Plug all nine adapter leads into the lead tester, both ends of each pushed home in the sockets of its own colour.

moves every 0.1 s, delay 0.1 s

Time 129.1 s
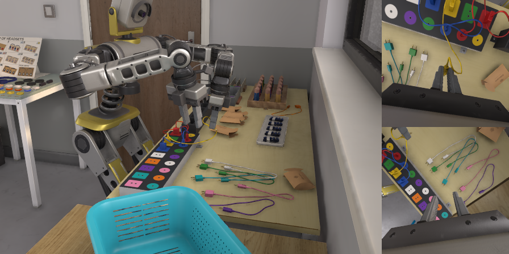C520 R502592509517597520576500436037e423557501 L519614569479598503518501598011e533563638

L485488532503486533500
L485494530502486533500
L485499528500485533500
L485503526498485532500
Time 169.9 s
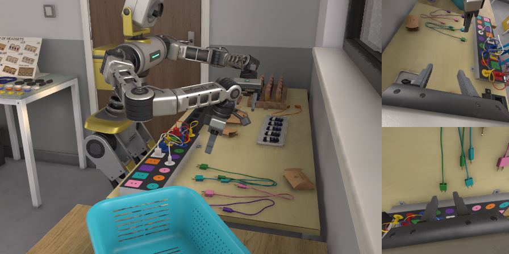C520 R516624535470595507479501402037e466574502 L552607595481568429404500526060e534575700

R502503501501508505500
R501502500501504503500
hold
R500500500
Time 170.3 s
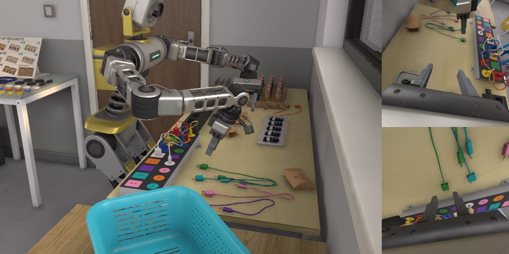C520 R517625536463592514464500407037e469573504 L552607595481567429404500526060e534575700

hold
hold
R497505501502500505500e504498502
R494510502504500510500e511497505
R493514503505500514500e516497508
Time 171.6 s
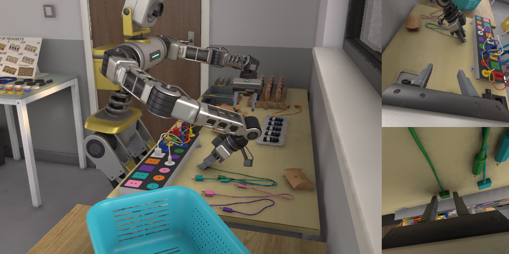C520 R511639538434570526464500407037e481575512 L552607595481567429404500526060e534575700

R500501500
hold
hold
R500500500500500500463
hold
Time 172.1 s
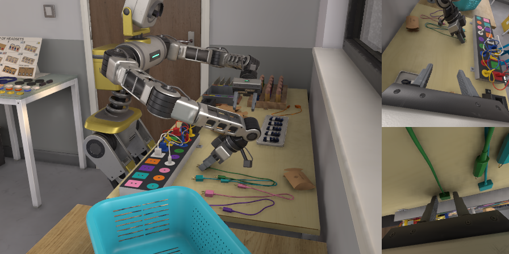C520 R511640538434571526464500407036e481575512 L552607595481567429404500526060e534575700

hold
hold
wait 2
R501488500499499499500 L500500500500500500510
R502473499499497497500e497482493
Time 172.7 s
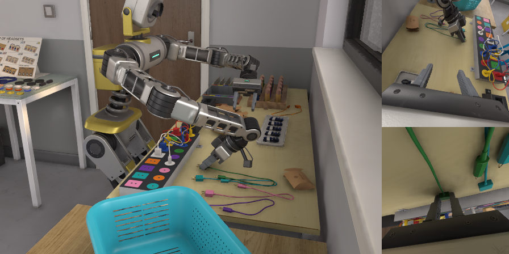C520 R511639538434571525464500407022e481575512 L552607595481567429404500526061e534575700

R504458496498492492500e494467489
R505450492497486487500e489456487
R507444489496481482500e484456487
R509441488497479479500e481456489
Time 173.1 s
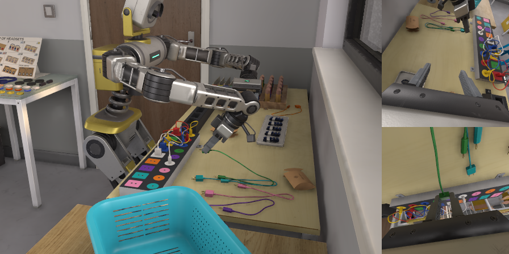C520 R513621536443581513479501402022e478562507 L552607595481567429404500526070e534575700

R510440487498479479500e479460491 L500500500
R511441487500480480500e477470492
R511440487502481480500e476475493
R511439488503481480500e474475494
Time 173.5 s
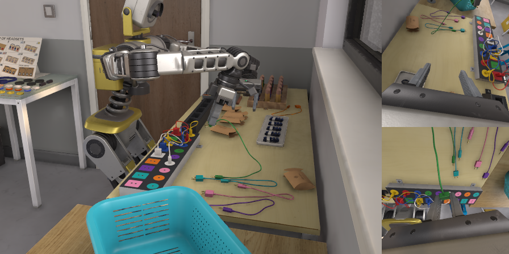C520 R517595530470595498510501401022e469546503 L552607595481567429404500526070e534575700

R510439489504480480500e475478496 L500500498
R509439491505480481500e478484497 L500501497
R509439492506480482500e483488498 L499502494499500500500
R509439495508479482500e487490499 L498502493498500501500
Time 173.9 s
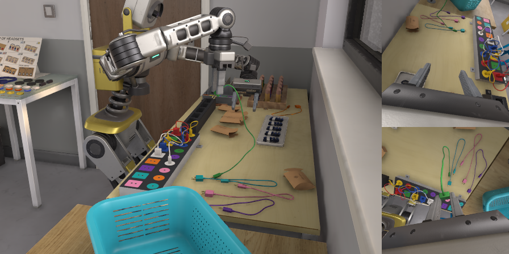C520 R521569526500600499539500408022e458537501 L552607594481567428404500526070e534575700

R509441499509477484500e494490502 L497502492498500501500
R510444503510476485500e500490504 L498502491498500501500
R512451509511475488500e508489507 L498502491498500500500
R514460514510476491500 L498502492498500500500
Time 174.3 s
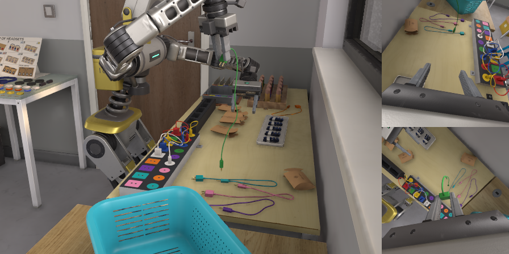C520 R525544526521596517567499426022e456532502 L551608590480565426404500526070e534576698

R516471521508480494500 L497502492498500501500
R517479527507484496500 L498502491497500501500
R518487532505489497500 L498502491
R517493535503493498500 L498502492498500500500
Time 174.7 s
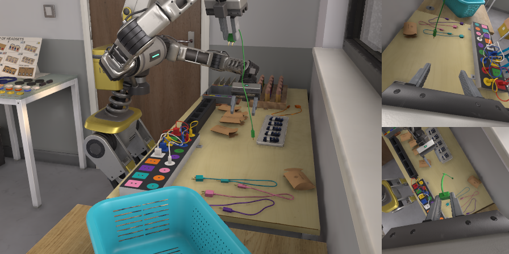C520 R532532535521591534585500448022e464527507 L550608586479562424404500526070e534578696

R515497533 L497502492498500501500
R512499529 L498502492497500501500
R507500520 L498502492
R502500511 L498502493498500500500
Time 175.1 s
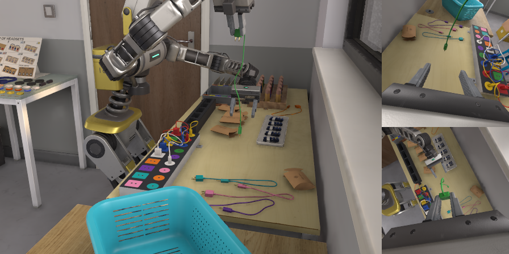C520 R538530549521591537587500451022e471525512 L549609583479559422404500526070e534580693

R498500502 L498501494
R496500497 L499501496
R496500496 L500501497499500501500
hold
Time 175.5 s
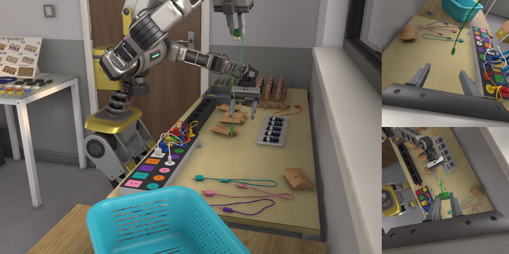C520 R537530550521591537587500451022e472525512 L548610581479558421404500527070e535581692

hold
hold
hold
hold
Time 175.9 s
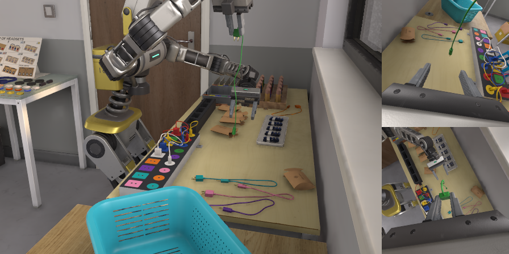C520 R537530549521591537587500451022e471525512 L548610581478557421404500527070e534582691

hold
hold
hold
hold
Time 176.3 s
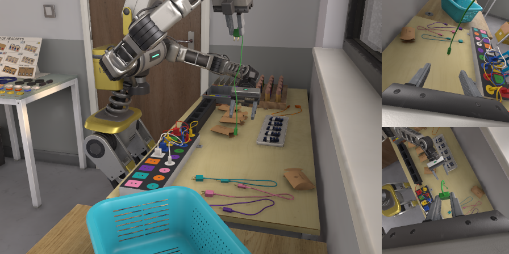C520 R537530549521591537587500451022e471525512 L548610581478557421404500527070e534582691

hold
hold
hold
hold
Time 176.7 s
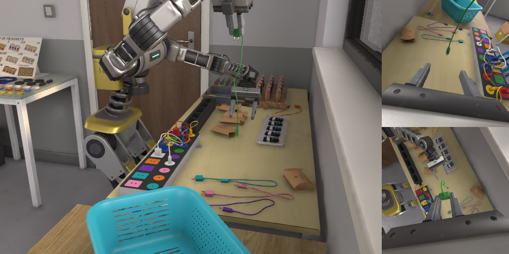C520 R537530549521591537587500451022e471525512 L548610581478557421404500527070e534582691

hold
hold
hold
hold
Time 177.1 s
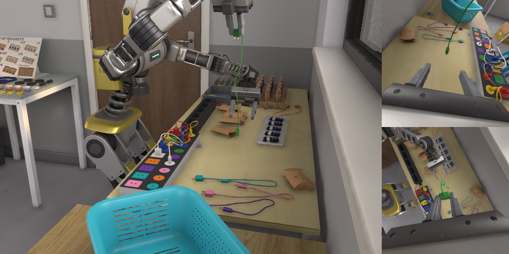C520 R537530549521591537587500451022e471525512 L548610581478557421404500527070e534582691

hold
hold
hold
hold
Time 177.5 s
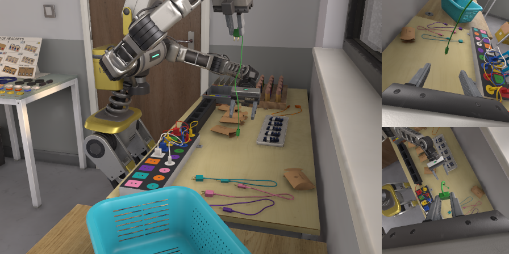C520 R537530549521591537587500451022e471525512 L548610581478557421404500527070e534582691

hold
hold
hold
L496504489504500500474
L492509477508500500500
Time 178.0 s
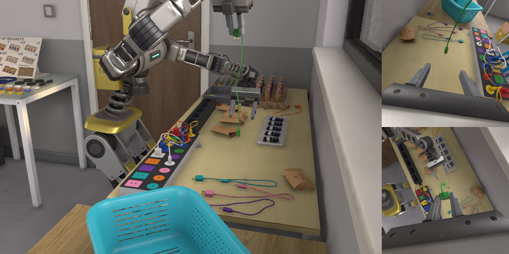C520 R537530549521591537587500451022e471525512 L548610580478558421404499526069e534582691

L488514467510500500500
L488515465511500500500
L489512465509500500500
L491507469506500500500
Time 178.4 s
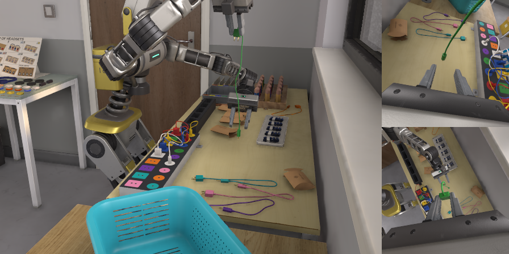C520 R537530549521591537587500451022e471525512 L543616566478569431404495527044e537579677

L494503477503500500500
L497501485
L499500493
hold
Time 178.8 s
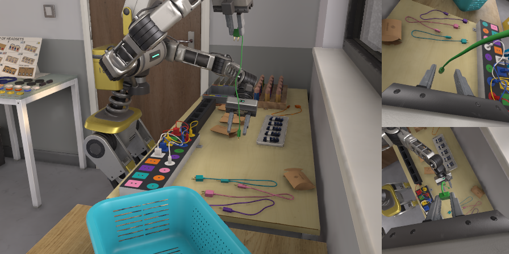C520 R537530549521591537587500451022e471525512 L541617557477571434404494526044e536577665

hold
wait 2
L505499498495500499490
L509498496491499498482
L508499498493499499500
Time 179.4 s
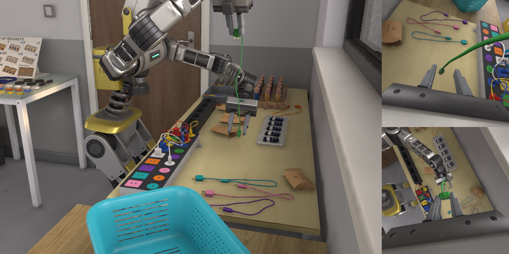C520 R537530549521591537587500451022e471525512 L542617557478570432404496527034e536578665

L503499499
hold
hold
L500501500500500500474
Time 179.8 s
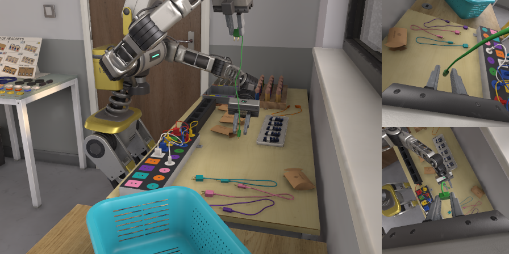C520 R537530549521591537587500451022e471525512 L544616556479565427403498526026e536580666

hold
hold
hold
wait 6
B495500500
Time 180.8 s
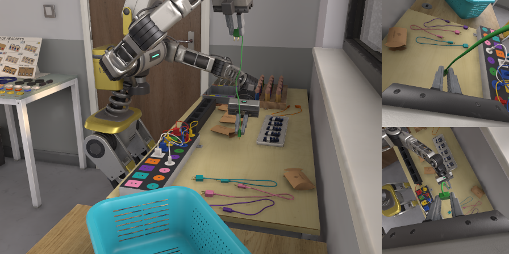C520 R537530549521591537587500451022e471525512 L543617556479565427403498526011e536580666

B483500500
B467500500
B455500500
B452500501
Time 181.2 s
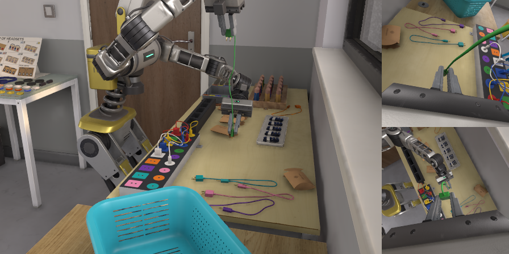C520 R528531552520591537587500451022e465525514 L535617559479565427403498526011e529580668

B458500501
B473500500
B490500500
hold
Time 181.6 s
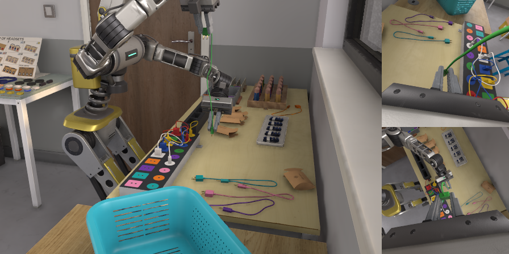C520 R512530556521591537587499451022e448525519 L519616563480565427403499526011e512580672

hold
hold
hold
hold
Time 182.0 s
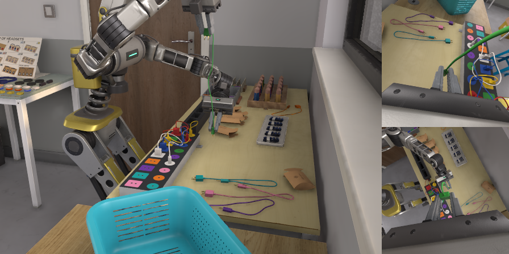C520 R514530556521591537587500451022e448525519 L520617563479565427403498526011e512580672

hold
hold
R491505498500498500500 L489495497
R481512495499497501500 L477489494
R468519491498495501500 L462483490501500499500
